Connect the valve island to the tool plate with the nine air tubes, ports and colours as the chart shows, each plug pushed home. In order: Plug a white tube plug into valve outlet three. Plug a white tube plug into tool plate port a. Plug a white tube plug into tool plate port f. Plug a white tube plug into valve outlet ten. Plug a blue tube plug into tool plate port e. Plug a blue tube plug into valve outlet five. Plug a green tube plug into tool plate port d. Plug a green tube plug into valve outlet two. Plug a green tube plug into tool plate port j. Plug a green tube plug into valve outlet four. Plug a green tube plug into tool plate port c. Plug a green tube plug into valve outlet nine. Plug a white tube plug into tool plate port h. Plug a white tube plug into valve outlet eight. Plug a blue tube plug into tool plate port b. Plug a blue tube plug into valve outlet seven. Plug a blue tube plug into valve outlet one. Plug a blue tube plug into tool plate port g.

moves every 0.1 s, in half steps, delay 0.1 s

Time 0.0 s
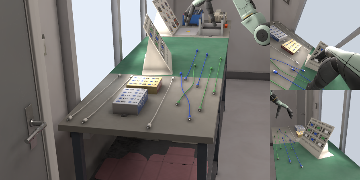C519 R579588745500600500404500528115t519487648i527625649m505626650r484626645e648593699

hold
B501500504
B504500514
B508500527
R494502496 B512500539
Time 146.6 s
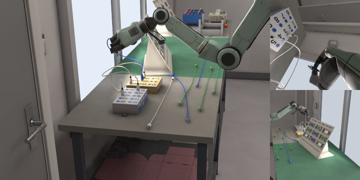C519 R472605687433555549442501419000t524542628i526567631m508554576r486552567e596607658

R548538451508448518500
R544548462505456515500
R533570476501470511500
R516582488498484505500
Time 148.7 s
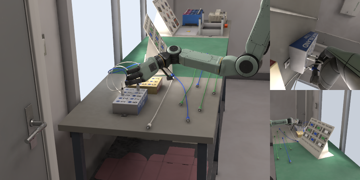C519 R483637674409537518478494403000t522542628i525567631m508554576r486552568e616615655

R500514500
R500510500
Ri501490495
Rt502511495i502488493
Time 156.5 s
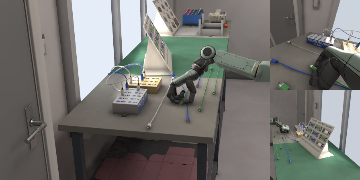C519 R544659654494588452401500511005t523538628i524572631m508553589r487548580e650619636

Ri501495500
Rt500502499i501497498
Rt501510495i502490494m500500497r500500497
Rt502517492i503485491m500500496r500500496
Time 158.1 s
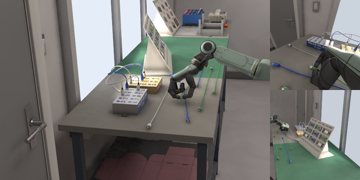C519 R543653654494588452401499511000t522542628i525567631m508554576r487550568e649619637

R484492518517488499500
R473486528528482498500
R465482538536474501500
R459480545544470504500
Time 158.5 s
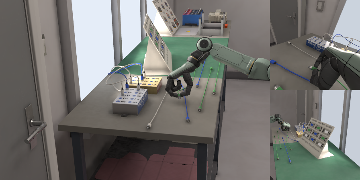C519 R540652658498593463400499503000t522542628i525567631m508554576r486552567e644619640

R458480548547468507500
R458478548547468511500
R458478548546468514500
R458476548546468518500
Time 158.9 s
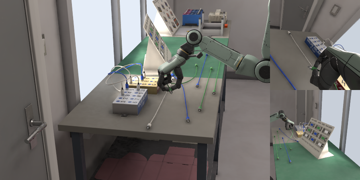C519 R531648670498600496403497478000t522542628i525567631m508554576r486552567e633619646

R459476545545470521500
R460474541546472523500
R461470538545472525500
R461468536543472531500
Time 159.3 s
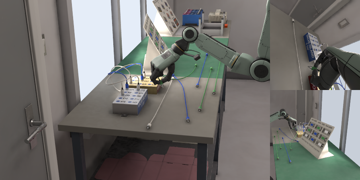C519 R521642682480594529411495454000t522542628i525567631m508554576r486552567e629618648

R461468534542472533500
R461466534540474534500
R461466534537474536500
R463470530532476536500
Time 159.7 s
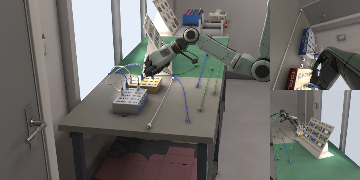C519 R510633690451572548425493434000t522542628i525567631m508554576r486552567e631618647

R465478529529480533500
R468504526522486527500
R471528522513490518500
R479536516507494510500
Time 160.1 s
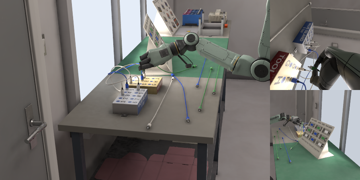C519 R501629697428547552438491422000t522542628i525567631m508554576r486552567e630618648

R487534510
R495520504
Rt501513494i503487492m500500499
hold
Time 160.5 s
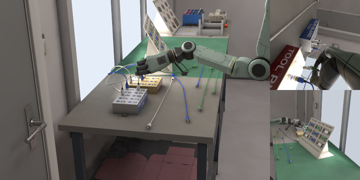C519 R498635700425542551441491420000t522542628i525567631m508554576r486552567e629618650

Rt501511495i501489493
Rt501508496i497492495
Ri497493496
Ri500492496
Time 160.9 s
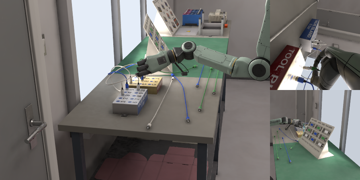C519 R498635699425542551440491420000t520542628i526567631m508554575r486552567e629618650

hold
hold
hold
R500512500503500501500t502509496i502491495
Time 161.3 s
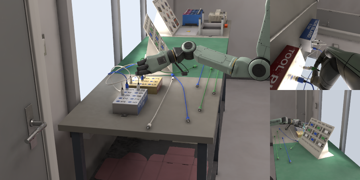C519 R498635699425542551440491420000t520542628i525567631m508554575r486552567e629618650

R500522500505500502500i502490495
R501522497
R501518497i502490494
R500514500t502510495
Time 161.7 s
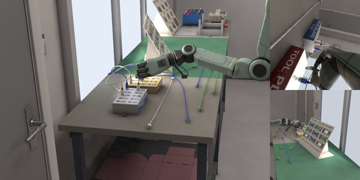C519 R498639699425540552441492420000t521542628i525567631m508554575r486552567e629618649

R500514500i502489494
R500514500t502511495
R500512500
hold
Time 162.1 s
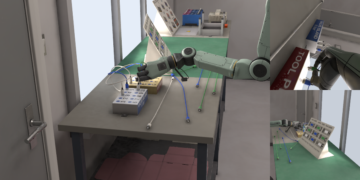C519 R498642699425540552441492420000t521542628i525567631m508554575r486552567e630618649

Rt503512494i502487493m500500501
Rt503514493i502486492
Rt503516492i502484490
Rt504517491i503483489
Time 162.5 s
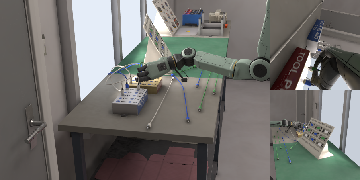C519 R498642699425540552441492420000t520542628i525567631m508554576r486552567e629618649

hold
hold
R500504500
hold
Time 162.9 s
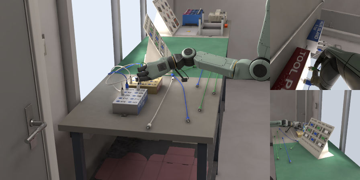C519 R498642699425540552441492420000t520542628i525567631m508554576r486552567e630618649

hold
hold
hold
hold
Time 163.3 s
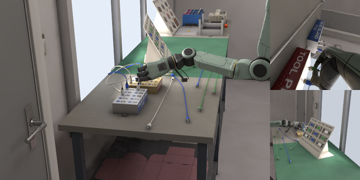C519 R498642699425540552441492420000t520542628i525567631m508554576r486552567e630618649

hold
hold
hold
hold
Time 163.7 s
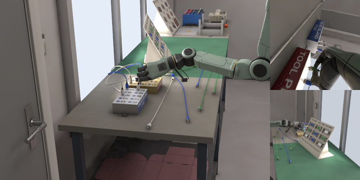C519 R498642699425540552441492420000t520542628i525567631m508554576r486552567e630618649

hold
hold
hold
hold
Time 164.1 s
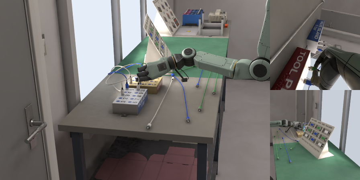C519 R498642699425540552441492420000t520542628i525567631m508554576r486552567e629618649

hold
hold
hold
hold
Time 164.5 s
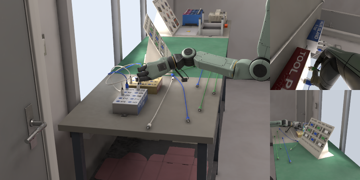C519 R498642699425540552441492420000t520542628i525567631m508554576r486552567e629618649

hold
hold
hold
hold
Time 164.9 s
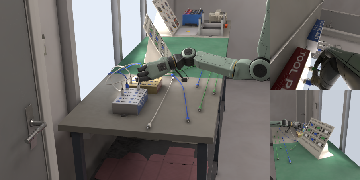C519 R498642699425540552441492420000t520542628i525567631m508554576r486552567e629618649

hold
R500510500
R501518502
R503522501
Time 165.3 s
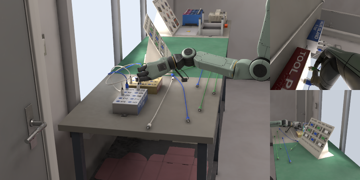C519 R498642700425540552441492420000t520542628i525567631m508554576r486552567e630618649

R503526501
R501530502
R501530502
R503528501
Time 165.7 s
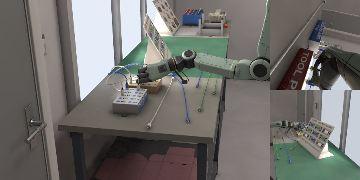C519 R498644700424540552441492420000t520542627i524568631m508554576r486552567e629618649

hold
hold
hold
R500510500
R499500498t505512495i503486493
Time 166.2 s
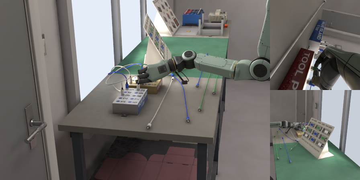C519 R498645700425540552440492420000t518543627i524568631m508554576r486552567e629618649

R499498498t501504498i501495498
R500498500t499500500i499500500
R500500500t498500499i499501500
Rt499499500i499501500
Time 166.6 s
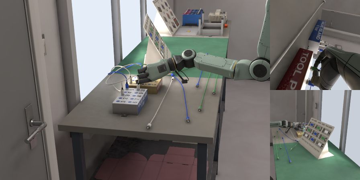C519 R498644699425541552440492420000t519542628i525568631m508554576r486552567e630618649

Rt500499499i500501499
Rt500497500i500503500
Rt501494500i499508499m500499504r500498504
Rt502495501m500500507r500498506
Rt503498501i499504500m500500507r500499506
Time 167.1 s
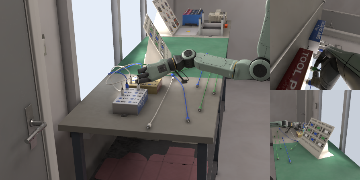C519 R498644700425540552441492420006t519538627i524573631m508553577r487552568e630618649

Rt502501501i500500501m500500507r500499507
Rt502501500i500499500m500499506r500499506
Rt501501500m500499505r500498505
Rm500500502
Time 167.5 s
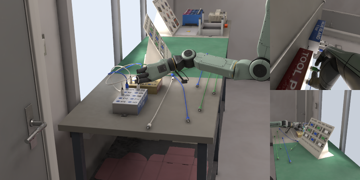C519 R498644700425541552441492420009t521536628i523577631m508553586r487549577e630618649

R504498498m500500501
R512486492m500500501
R523474487
R535462481500504500500
